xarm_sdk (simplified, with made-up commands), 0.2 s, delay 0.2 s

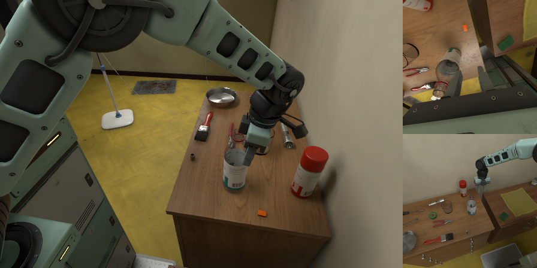R 638 229 256, -16 2 -99, -11 -99 0, 36. Camera 607 -199 679, -16 75 -64, 98 19 -3
arm.set_servo_cartesian([637.9, 229.5, 255.8, 180.0, 9.2, -6.1])
arm.set_gripper_position(279)

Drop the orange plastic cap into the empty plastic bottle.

arm.set_servo_cartesian([691.2, 221.1, 172.0, 179.8, 11.3, -7.6])
